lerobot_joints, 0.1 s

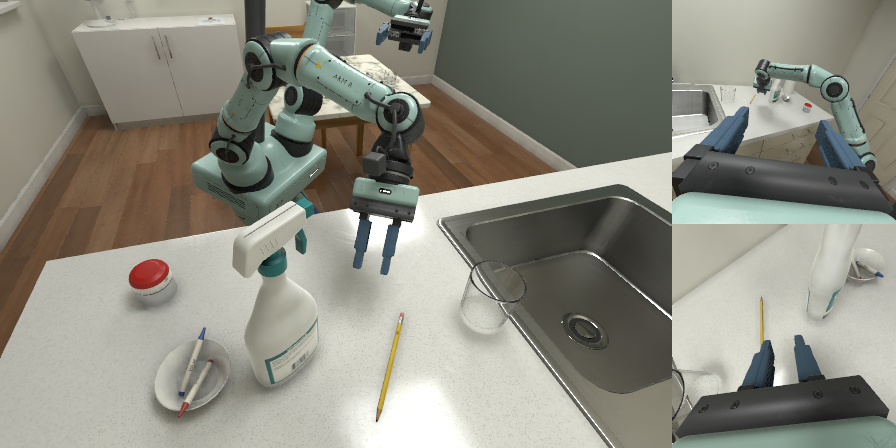R joints -22 27 -38 66 -45 64 -101, 463 -447 106, 15 -68 -72, -98 -22 0, 30. L joints -19 -12 -20 107 64 80 80, 279 92 282, 14 -99 -7, -99 -15 8, 94. Torso joints 245. Camera 579 -776 487, -36 66 -66, 87 48 1
{"right_j1.pos": -21.9, "right_j2.pos": 26.5, "right_j3.pos": -38.4, "right_j4.pos": 66.4, "right_j5.pos": -45.4, "right_j6.pos": 63.8, "right_j7.pos": -100.7, "right_grip.pos": 32, "left_j1.pos": -18.9, "left_j2.pos": -11.9, "left_j3.pos": -20.4, "left_j4.pos": 107.2, "left_j5.pos": 64.1, "left_j6.pos": 79.6, "left_j7.pos": 79.6, "left_grip.pos": 100, "t1.pos": 244.8}

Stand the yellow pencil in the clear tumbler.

{"right_j1.pos": -9.9, "right_j2.pos": 41.0, "right_j3.pos": -34.1, "right_j4.pos": 45.2, "right_j5.pos": -36.1, "right_j6.pos": 67.4, "right_j7.pos": -105.8, "right_grip.pos": 32, "left_j1.pos": -18.9, "left_j2.pos": -11.8, "left_j3.pos": -20.4, "left_j4.pos": 107.2, "left_j5.pos": 64.1, "left_j6.pos": 79.7, "left_j7.pos": 79.6, "left_grip.pos": 100, "t1.pos": 244.7}
